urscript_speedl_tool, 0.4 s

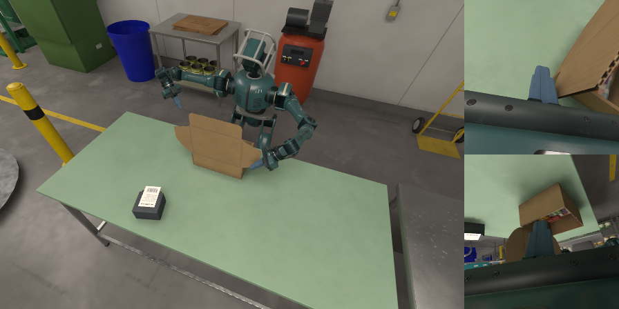R -289 815 1122, 46 76 -46, 71 0 70, 0. L 121 861 709, -76 64 -4, -6 0 100, 0. Base. Camera 1857, 2 74 68, 100 -2 0

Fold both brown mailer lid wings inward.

speedl(in_tool([0.000, 0.000, 0.000, 0.00, 0.00, 0.00]), a=5) # right
rq_move(254) # right
speedl(in_tool([0.003, 0.001, 0.001, 0.00, 0.00, 0.00]), a=5) # left
rq_move(255) # left
set_base([0.000, 0.000, 0.000])
